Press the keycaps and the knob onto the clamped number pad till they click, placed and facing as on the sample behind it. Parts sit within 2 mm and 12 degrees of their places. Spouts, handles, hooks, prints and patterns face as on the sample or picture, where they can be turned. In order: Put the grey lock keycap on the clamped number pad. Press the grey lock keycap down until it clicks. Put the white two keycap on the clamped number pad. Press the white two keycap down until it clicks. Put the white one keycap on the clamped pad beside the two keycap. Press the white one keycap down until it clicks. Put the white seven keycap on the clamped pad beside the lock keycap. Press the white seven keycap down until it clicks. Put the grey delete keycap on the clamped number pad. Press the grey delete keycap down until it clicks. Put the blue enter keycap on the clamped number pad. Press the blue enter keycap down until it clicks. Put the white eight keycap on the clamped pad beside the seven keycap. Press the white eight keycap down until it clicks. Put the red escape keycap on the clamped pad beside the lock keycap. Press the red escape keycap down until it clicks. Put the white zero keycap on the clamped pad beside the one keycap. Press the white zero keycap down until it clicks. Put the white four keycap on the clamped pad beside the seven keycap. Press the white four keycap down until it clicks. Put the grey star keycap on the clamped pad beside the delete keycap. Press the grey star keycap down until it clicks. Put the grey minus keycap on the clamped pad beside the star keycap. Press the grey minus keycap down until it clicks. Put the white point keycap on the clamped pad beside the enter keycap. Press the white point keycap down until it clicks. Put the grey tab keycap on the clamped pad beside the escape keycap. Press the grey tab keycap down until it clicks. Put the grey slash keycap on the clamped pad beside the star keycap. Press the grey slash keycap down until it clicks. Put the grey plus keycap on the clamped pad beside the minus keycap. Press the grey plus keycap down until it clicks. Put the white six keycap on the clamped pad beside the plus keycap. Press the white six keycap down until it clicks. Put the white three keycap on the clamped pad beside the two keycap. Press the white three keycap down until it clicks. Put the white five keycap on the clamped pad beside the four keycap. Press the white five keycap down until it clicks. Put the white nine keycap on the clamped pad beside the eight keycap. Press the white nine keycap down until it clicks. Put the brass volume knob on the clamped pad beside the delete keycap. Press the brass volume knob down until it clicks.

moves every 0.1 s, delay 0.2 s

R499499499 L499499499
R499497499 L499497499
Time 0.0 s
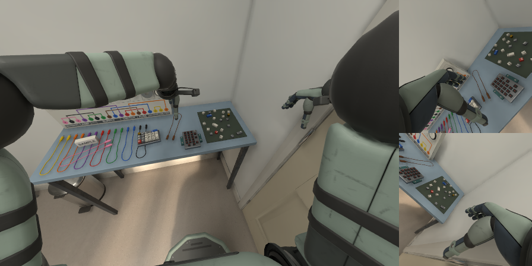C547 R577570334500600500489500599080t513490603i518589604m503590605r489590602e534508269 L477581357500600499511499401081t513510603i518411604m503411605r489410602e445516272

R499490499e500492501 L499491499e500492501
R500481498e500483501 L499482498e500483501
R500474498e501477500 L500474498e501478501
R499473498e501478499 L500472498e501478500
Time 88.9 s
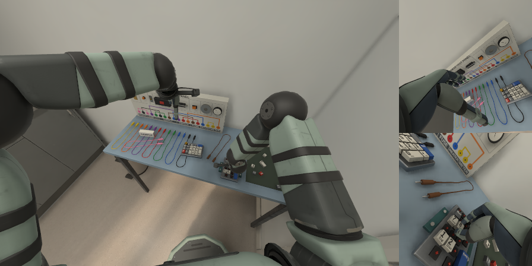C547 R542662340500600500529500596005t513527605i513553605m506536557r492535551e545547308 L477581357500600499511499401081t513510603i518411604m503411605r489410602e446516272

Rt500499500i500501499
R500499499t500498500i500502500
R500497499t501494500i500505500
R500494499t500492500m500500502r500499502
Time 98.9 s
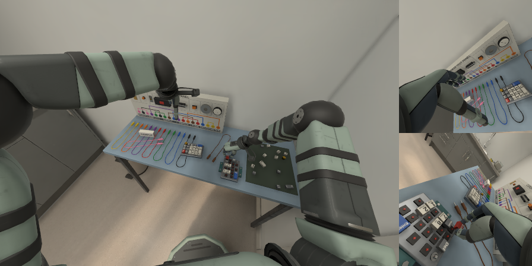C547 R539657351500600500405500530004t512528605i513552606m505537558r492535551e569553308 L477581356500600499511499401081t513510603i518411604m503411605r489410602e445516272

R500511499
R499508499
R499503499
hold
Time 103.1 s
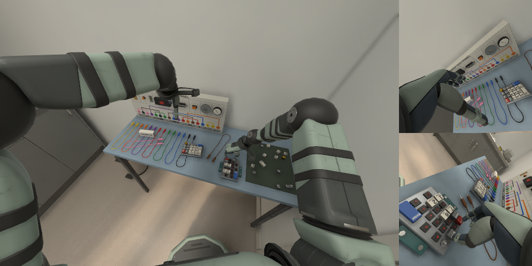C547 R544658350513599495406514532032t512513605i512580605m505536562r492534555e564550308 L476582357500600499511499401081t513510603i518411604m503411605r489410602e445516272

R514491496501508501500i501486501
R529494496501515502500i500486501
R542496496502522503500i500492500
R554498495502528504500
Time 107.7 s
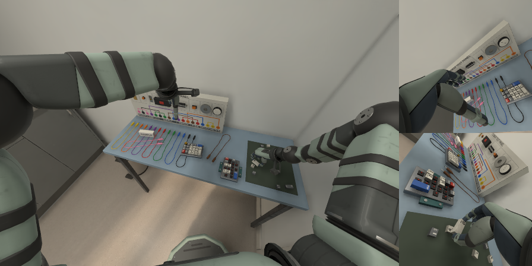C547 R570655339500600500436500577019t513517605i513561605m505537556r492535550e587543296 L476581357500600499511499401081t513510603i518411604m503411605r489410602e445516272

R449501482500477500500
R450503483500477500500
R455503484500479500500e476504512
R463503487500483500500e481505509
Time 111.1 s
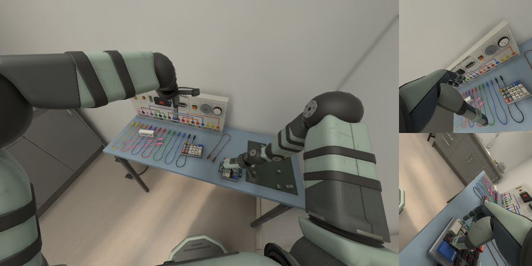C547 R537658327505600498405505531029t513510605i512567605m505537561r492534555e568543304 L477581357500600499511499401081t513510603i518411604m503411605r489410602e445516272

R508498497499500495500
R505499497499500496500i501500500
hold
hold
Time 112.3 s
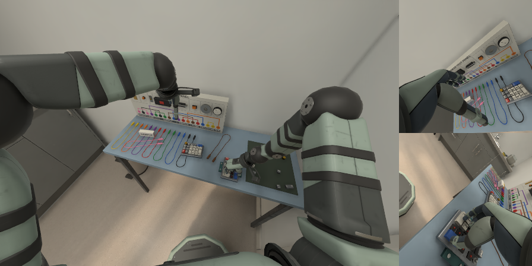C547 R541659327512599497406513531027t513511605i513565605m505537562r492534555e566542305 L477581357500600499511499401081t513510603i518411604m503411605r489410602e446516272

R503514498i500505501
R503514498i500506501
Ri499509502
Ri499511502
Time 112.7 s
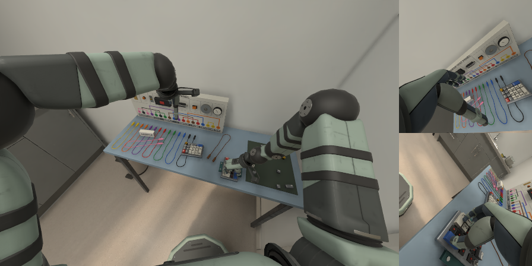C547 R540660328511599497406511531025t513511605i513561603m505537562r492534555e567544306 L477581357500600500511500401081t513510603i518411604m503411605r489410602e446516273

Ri499512502
R505511497t500502500i499505502
R505503497t500506500i500499502
R505494497
R504491498t500506500i500497501
R502490499t500505500i500496500
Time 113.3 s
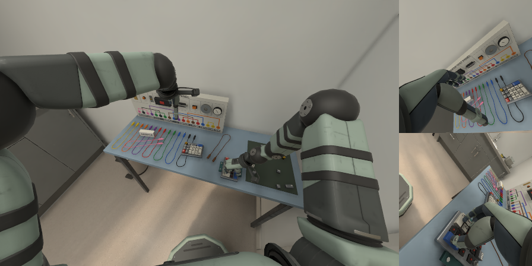C547 R541659327512599497406512531023t513514605i513563605m505537562r492534555e567542305 L477581357500600499511499401081t513510603i518411604m503411605r489410602e446516273

R504492499500501500500i500496499
R509494502500503501500t500506499i500493499m500500498r500500498
R520496509501505502500t500502500i500499500m500499500r500500501
R530497515502506503500m500500501r500500501
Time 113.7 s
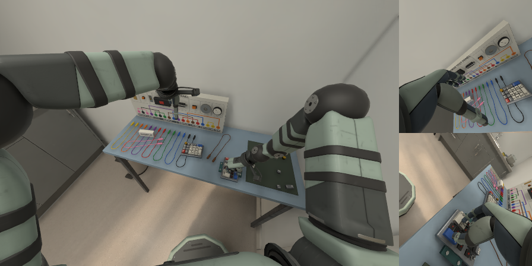C547 R543656326512599496406513532015t513519605i513558605m505537562r492534555e568540303 L477581357500600499511499401081t513510603i518411604m503411605r489410602e446516272

R539498519502508504500
R543499520502509505500
R544501520502510505500
R542504519502510504500
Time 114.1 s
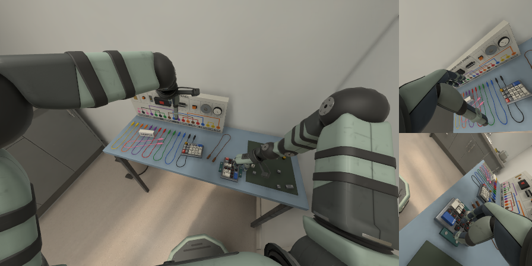C547 R558655334506600497410507543013t513521605i513558605m505537563r492534556e579543300 L476581357500600499511499401081t513510603i518411604m503411605r489410602e445516272

R536505517502508503500
R527506513502506502500
R517504508502504502500
R507502503
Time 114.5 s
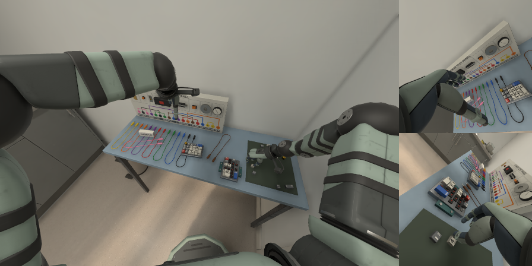C547 R573658341501600499415501553013t513521605i513558605m505537563r492534556e589550297 L476581357500600499511499401081t513510603i518411604m503411605r489410602e445516272

R502500501501501500500
hold
hold
hold
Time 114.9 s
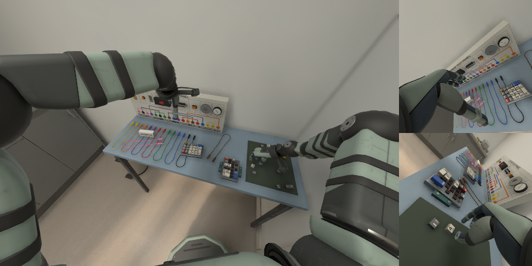C547 R575658343500600500416500555013t513521605i513558605m505537563r492534556e591551297 L476581357500600499511499401081t513510603i518411604m503411605r489410602e445516272

R498507497500499500500
R496515497500498500500
R497517497500498500500
R498514499
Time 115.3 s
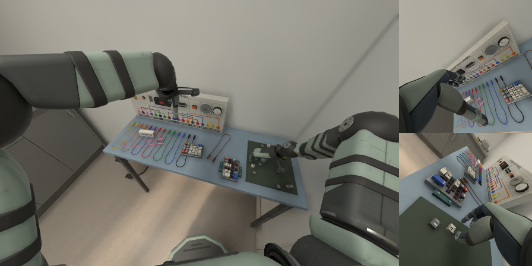C547 R575661342500600500416500554013t513521605i513558605m505537563r492534556e591554298 L476581357500600499511499401081t513510603i518411604m503411605r489410602e445516272

R499509499
R499505499
hold
hold
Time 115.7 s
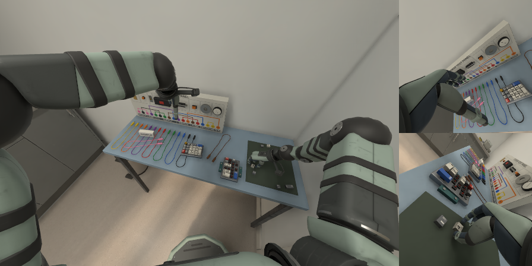C547 R574666342500600500415500553013t513521605i513558605m505537563r492534556e591558299 L476581357500600499511499401081t513510603i518411604m503411605r489410602e445516272

hold
Rt500504500i500496500
Rt500505500i500495500
Rt500505500i500495500
Rt499505500i500495500
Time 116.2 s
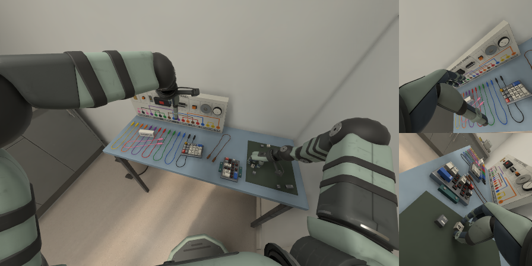C547 R574666342500600500415500553008t513524605i513554605m505537563r492534556e591558299 L476581357500600499511499401081t513510603i518411604m503411605r489410602e445516272

Rt499505500i500495500
Rt500502499i500498499
Rt501504498i501495498m500500498r500500498
Rm500500497
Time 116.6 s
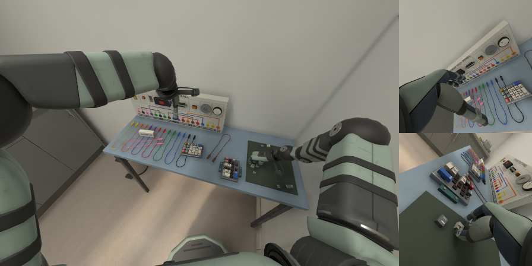C547 R574666342500600500415500553006t512526605i513552606m505537563r492534556e591558299 L476581357500600499511499401081t513510603i518411604m503411605r489410602e445516272

R499494499t501506499i501494499r500500497
R499483499m500500497
R498476498500501500500
R498476498500503500500m500500498r500501498
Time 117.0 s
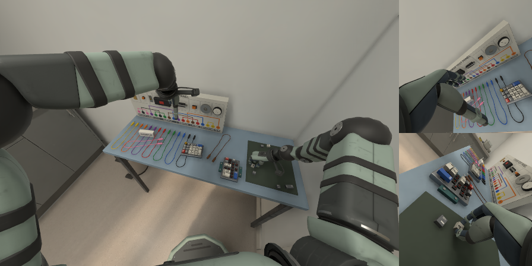C547 R574664342500600500415500553005t513526605i513551606m505537560r492534553e590556299 L476581357500600499511499401081t513510603i518411604m503411605r489410602e445516272

R495481498500509500500
R491486498500518500500
R485491497500529500500
R480495496499539500500
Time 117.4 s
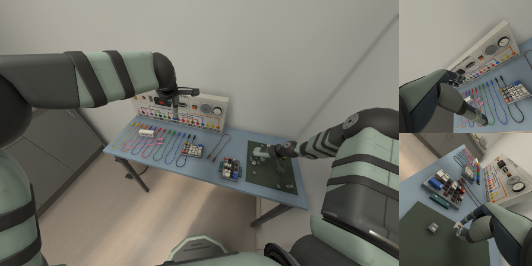C547 R572655342500600500427500568005t513527605i513551606m505537558r492535551e590547296 L476581357500600499511499401081t513510603i518411604m503411605r489410602e445516272

R477497496499544500500e486486502
R477499496500546500500
R478500496500544500500
R480500496500541500500e460496517
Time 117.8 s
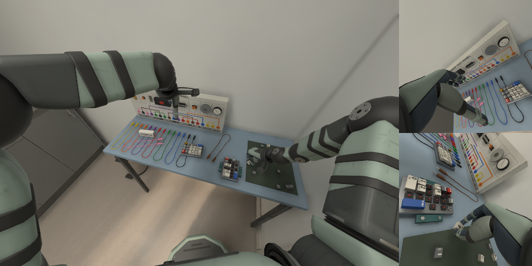C547 R564655341500600499472501596005t513527605i513551606m505537558r492535551e584541296 L476581357500600499511499401081t513510603i518411604m503411605r489410602e445516272

R482499497500537500500e455499517
R483499497500535500500e448503517
R483499497500536500500
R483499496500538499500
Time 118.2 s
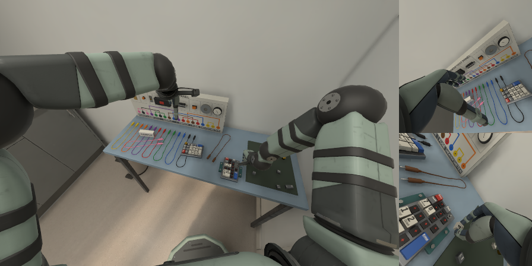C547 R556655339499600499531501595005t513527605i513551606m506537558r492535551e566540303 L476581357500600499511499401081t513510603i518411604m503411605r489410602e445516272

R481499496500542499500
R479499496500547500500
R478499497501549500500
R478500496500550499500
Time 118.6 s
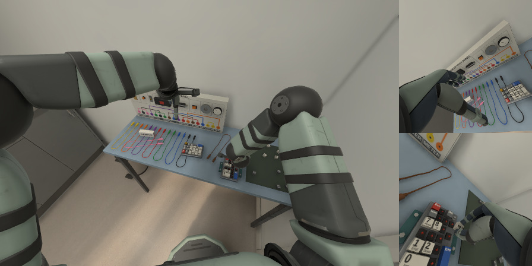C547 R548655339499600500580501560005t513527605i513551606m506537558r492535551e545544307 L477581357500600499511499401081t513510603i518411604m503411605r489410602e446516272

R478501495500549500500
R479502495500546500500
R482503496500540500500
R486503496499532500500
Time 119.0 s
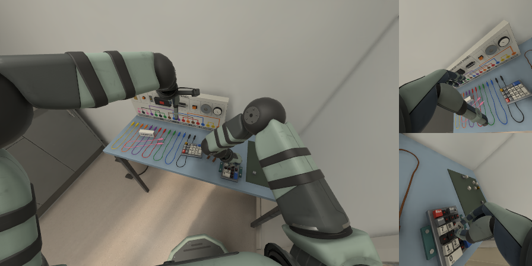C547 R540655338500600501600500504005t513527605i513551606m506537558r492535551e534553309 L477581357500600499511499401081t513510603i518411604m503411605r489410602e446516272

R491502497499520501500
R496500498500511500500
R499499499
hold
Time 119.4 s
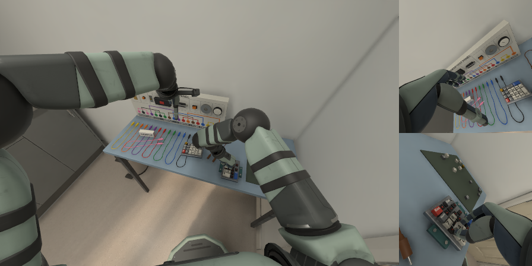C547 R535656337500600500596500470005t513527605i513551606m506537558r492535551e531559309 L477581356500600499511499401081t513510603i518411604m503411605r489410602e446516271

hold
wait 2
R501500499
R502500499
hold
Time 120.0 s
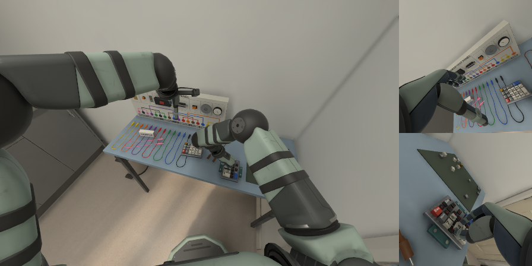C547 R535656337501600500596500471005t513527605i513551606m505537558r492535551e531559309 L477581356500600499511499401081t513510603i518411604m503411605r489410602e446516272

hold
hold
R500503498500501500500
R499506498500502500500
R499510498
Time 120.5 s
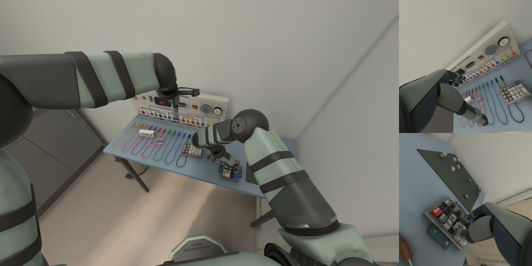C547 R536657337501600500596500471005t513527605i513551606m506537558r492535551e531560310 L477581356500600499511499401081t513510603i518411604m503411605r489410602e446516272

R500510499
R501507499
R501504499
hold
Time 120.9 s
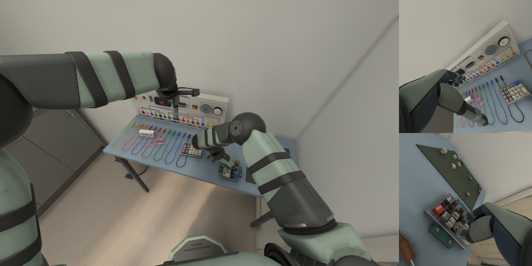C547 R536661337501600500595500469005t513527605i513551606m506537558r492535551e530563310 L477581356500600499511499401081t513510603i518411604m503411605r489410602e446516272

hold
hold
Rt501503499i500497499
R500500499t500500499i500499500
Rt500499500i500501500
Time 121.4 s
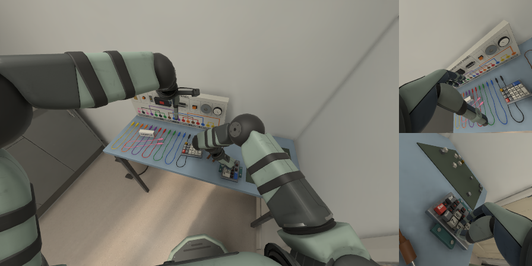C547 R536661337501600500595500469005t513526605i513551606m506537558r492535551e530564310 L477581356500600499511499401081t513510603i518411604m503411605r489410602e446516272

Ri500501500
Rt500499500i500501500
Rt500499500i500502500
R500497498t500495500i500505500
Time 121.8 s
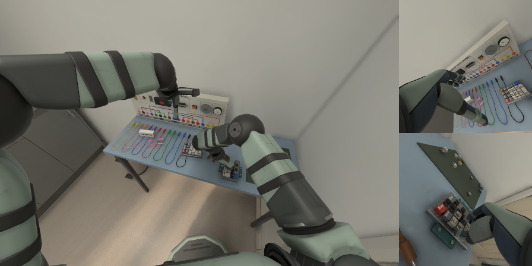C547 R535662337501600500595500469008t513524605i513553606m506537558r492535551e530564310 L477581356500600499511499401081t513510603i518411604m503411605r489410602e446516272

R500494498500500501500i500506500m500500502r500499502
R499491499t500497500r500499503
R498491499501500503500r500499504
R494493500502500506500m500500502
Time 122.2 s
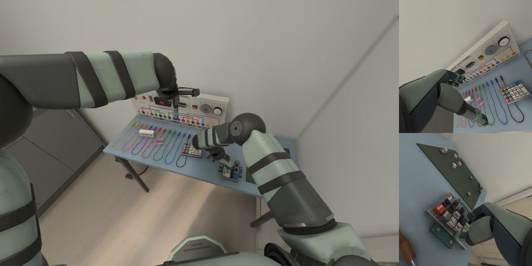C547 R535659337499600500595501469015t513520605i513558606m506537559r492534553e531562310 L477581356500600499511499401081t513510603i518411604m503411605r489410602e446516272

R492494501503500508500
R492496501503500508500m500500502
R493498500502500507500
hold
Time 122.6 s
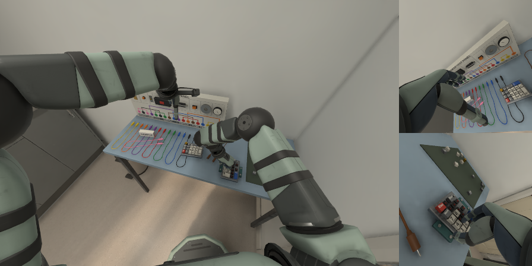C547 R532658338490599504595510469015t513520605i513559606m506537561r492534555e536558310 L477581356500600499511499401081t513510603i518411604m503411605r489410602e446516272

Ri500499500
hold
R500499499
hold
R500502499
R499504498
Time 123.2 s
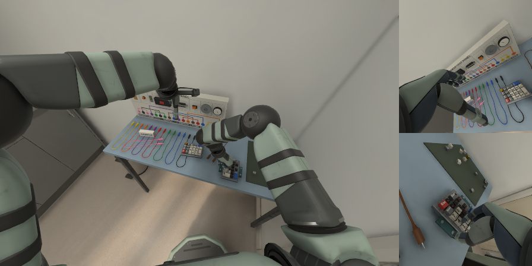C547 R531658338487599504594514469015t513520605i513558606m506537562r492534555e537557310 L477581356500600499511499401081t513510603i518411604m503411605r489410602e446516272

R499506498
R500507499
R500508499
R499511499500500501500i499502500
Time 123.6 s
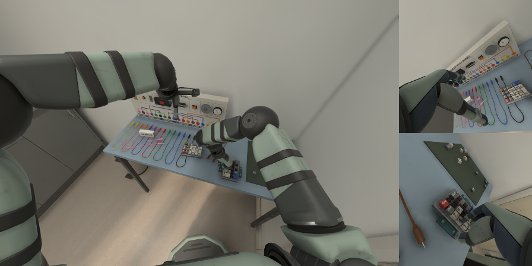C547 R531659338487599504594513469014t513520605i513557605m506537562r492534555e537559311 L477581357500600499511499401081t513510603i518411604m503411605r489410602e446516272

R499513500
R498515500
Ri500505501
Ri499507502
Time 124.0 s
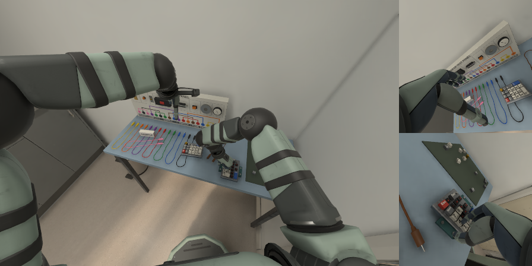C547 R532660339489599505594512468012t513520605i513554604m506537562r492534555e536560312 L477581357500600500511500401081t513510603i518411604m503411605r489410602e446516274

Ri499508503
Ri499509503
R496511500
R496504500i499510503
